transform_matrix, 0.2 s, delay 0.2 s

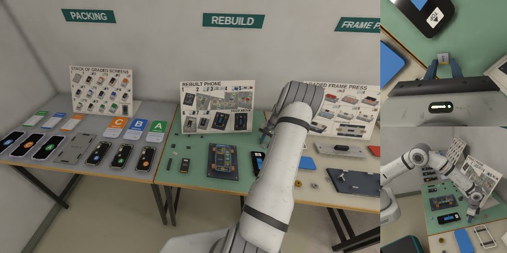R 565 -364 13, -6 7 -100, 79 61 0, 33. Base. Camera 5 138 739, 72 -11 -69, -14 -99 0
matrix: -0.606 0.794 -0.056 0.565 0.790 0.608 0.074 -0.364 0.093 0.000 -0.996 0.013; gripper: 0.033
base: 0.000 0.000 0.000

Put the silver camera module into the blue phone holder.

matrix: -0.606 0.794 -0.056 0.566 0.790 0.608 0.074 -0.365 0.092 0.000 -0.996 0.019; gripper: 0.022
